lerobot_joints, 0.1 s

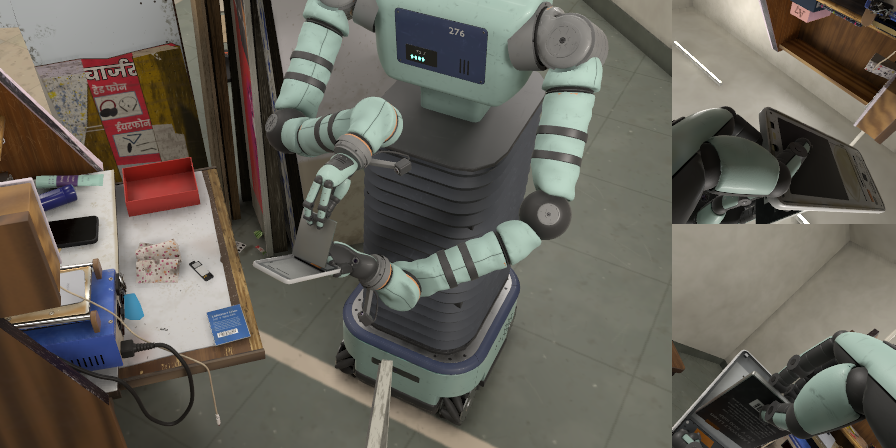R joints 56 11 -42 108 13 -116 95, 572 -5 229, 59 -6 -81, 80 -11 59, 0, tips 13 32 104, 21 43 105, 3 45 106. L joints 48 21 -61 65 26 74 -122, 586 9 157, 80 0 61, 24 92 -32, 0, tips 37 -50 93, 17 -33 101, 4 -25 95. Torso joints 191. Camera 1336 476 1034, -64 -38 -67, -50 87 -1
{"right_j1.pos": 55.9, "right_j2.pos": 10.7, "right_j3.pos": -41.7, "right_j4.pos": 108.3, "right_j5.pos": 12.7, "right_j6.pos": -115.5, "right_j7.pos": 94.5, "right_grip.pos": 0, "right_thumb_x.pos": 12.7, "right_thumb_y.pos": 32.2, "right_thumb_z.pos": 104.4, "right_index_x.pos": 20.8, "right_index_y.pos": 42.9, "right_index_z.pos": 104.8, "right_middle_x.pos": 3.5, "right_middle_y.pos": 44.7, "right_middle_z.pos": 105.7, "left_j1.pos": 48.1, "left_j2.pos": 21.4, "left_j3.pos": -61.1, "left_j4.pos": 65.0, "left_j5.pos": 26.5, "left_j6.pos": 73.6, "left_j7.pos": -121.6, "left_grip.pos": 0, "left_thumb_x.pos": 36.6, "left_thumb_y.pos": -49.9, "left_thumb_z.pos": 93.4, "left_index_x.pos": 16.5, "left_index_y.pos": -32.6, "left_index_z.pos": 101.0, "left_middle_x.pos": 4.4, "left_middle_y.pos": -25.4, "left_middle_z.pos": 94.9, "t1.pos": 190.6}

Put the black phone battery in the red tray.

{"right_j1.pos": 56.9, "right_j2.pos": 9.2, "right_j3.pos": -39.7, "right_j4.pos": 109.9, "right_j5.pos": 14.2, "right_j6.pos": -118.7, "right_j7.pos": 93.1, "right_grip.pos": 0, "right_thumb_x.pos": 14.6, "right_thumb_y.pos": 52.2, "right_thumb_z.pos": 96.4, "right_index_x.pos": 17.1, "right_index_y.pos": 32.0, "right_index_z.pos": 99.9, "right_middle_x.pos": 4.0, "right_middle_y.pos": 36.0, "right_middle_z.pos": 101.5, "left_j1.pos": 48.1, "left_j2.pos": 21.3, "left_j3.pos": -61.2, "left_j4.pos": 64.8, "left_j5.pos": 26.4, "left_j6.pos": 73.7, "left_j7.pos": -121.6, "left_grip.pos": 0, "left_thumb_x.pos": 23.0, "left_thumb_y.pos": -76.1, "left_thumb_z.pos": 70.8, "left_index_x.pos": 13.6, "left_index_y.pos": -8.3, "left_index_z.pos": 80.3, "left_middle_x.pos": 4.4, "left_middle_y.pos": -25.2, "left_middle_z.pos": 94.8, "t1.pos": 191.0}
